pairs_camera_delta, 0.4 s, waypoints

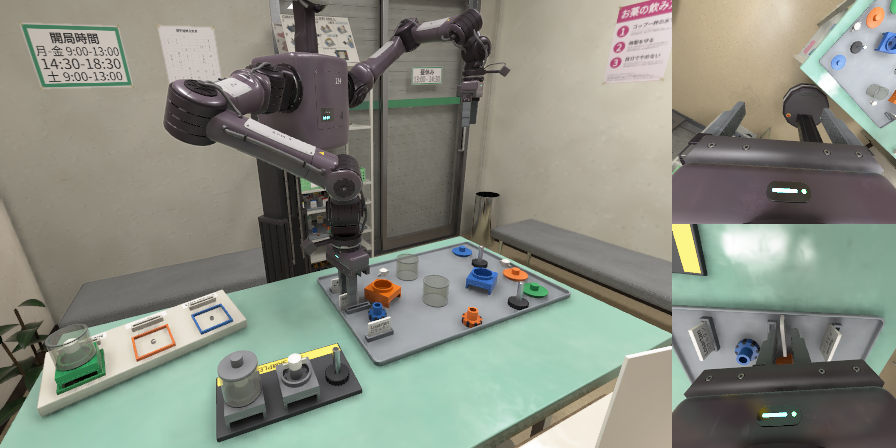R 28 164 744, 5 94 35, -50 -28 82, 19. L 436 -335 1054, 5 94 35, -53 32 -79, 110. Base. Camera 452, -5 -94 -35

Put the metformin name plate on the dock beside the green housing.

R: position x=+0 y=-1 z=+0 grip=-19 | L: position x=+0 y=+0 z=+0 | base forward=+0 left=+0 turn_left=+0.0
